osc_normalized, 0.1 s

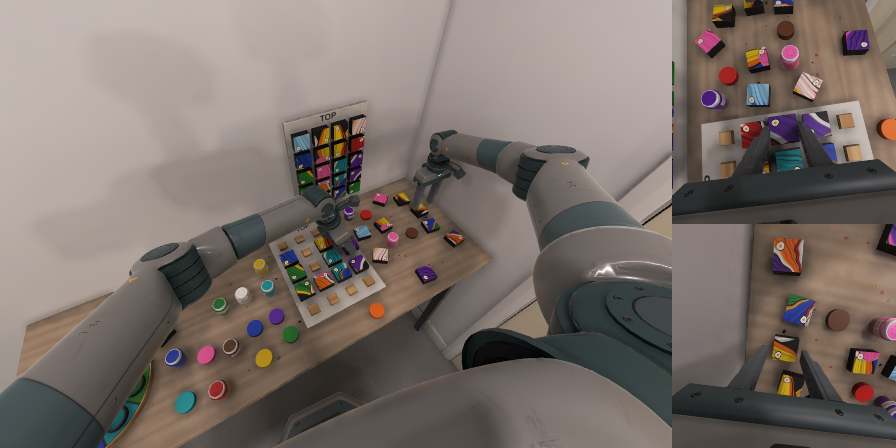R 645 -609 872, 0 1 -100, -9 100 1, 60. L 575 -264 880, 4 -37 -93, -100 -9 0, 49. Base. Camera 128 -36 1585, 59 -25 -77, -39 -92 0

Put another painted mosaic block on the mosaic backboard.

[0.000, 0.000, 0.000, 0.000, 0.000, 0.000, 0.06, 0.000, 0.000, 0.000, 0.000, 0.000, 0.000, 0.39, 0.000, 0.000, 0.000]
